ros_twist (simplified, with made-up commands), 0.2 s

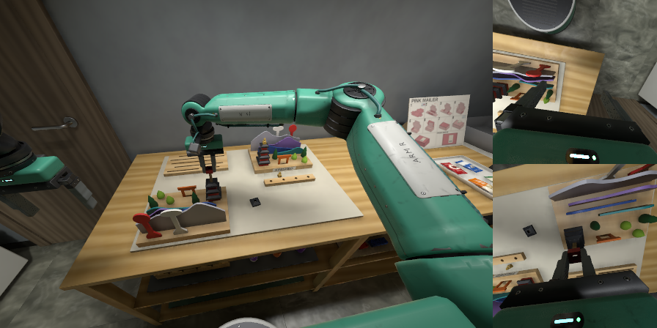R 593 46 187, -1 0 -100, 0 100 0, 23. L 432 365 255, 0 0 -100, 0 100 0, 110. Base. Head -9 39. Camera 139 -12 566, 76 -13 -63, -16 -99 0

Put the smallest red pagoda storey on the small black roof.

right_twist: {linear: {x: -0.001, y: -0.004, z: -0.005}, angular: {x: 0.00, y: 0.00, z: 0.00}}
right_gripper: {position: 0.011}
left_twist: {linear: {x: 0.000, y: 0.000, z: 0.000}, angular: {x: 0.00, y: 0.00, z: 0.00}}
left_gripper: {position: 0.110}
cmd_vel: {linear: {x: 0.000, y: 0.000}, angular: {z: 0.00}}
head: {pan: 0.00, tilt: 0.00}
